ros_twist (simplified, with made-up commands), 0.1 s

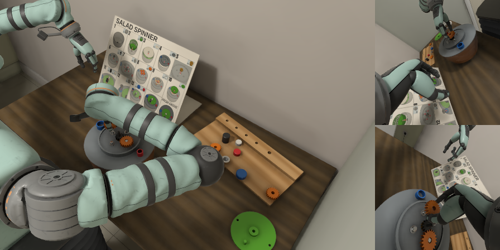R 362 -5 186, 1 0 -100, 71 71 1, 20, tips 13 17 105, 12 61 106, 6 37 53. L 465 207 226, 0 0 -100, -17 99 0, 24, tips 13 -14 104, 13 -64 105, 6 -36 62. Base. Camera -8 -572 878, 54 40 -74, 62 -78 3

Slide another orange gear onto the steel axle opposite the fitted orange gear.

right_twist: {linear: {x: 0.005, y: 0.002, z: -0.007}, angular: {x: -0.02, y: 0.07, z: 0.01}}
right_gripper: {position: 0.005}
right_thumb: {thumb_x: 0.000, thumb_y: 0.000, thumb_z: 0.000}
right_index: {index_x: 0.000, index_y: 0.000, index_z: 0.000}
right_middle: {middle_x: 0.000, middle_y: 0.000, middle_z: 0.000}
left_twist: {linear: {x: 0.000, y: -0.003, z: 0.001}, angular: {x: 0.00, y: 0.00, z: 0.00}}
left_gripper: {position: 0.024}
left_thumb: {thumb_x: 0.000, thumb_y: 0.000, thumb_z: 0.000}
left_index: {index_x: 0.000, index_y: 0.000, index_z: 0.000}
left_middle: {middle_x: 0.000, middle_y: 0.000, middle_z: 0.000}
cmd_vel: {linear: {x: 0.000, y: 0.000}, angular: {z: 0.00}}
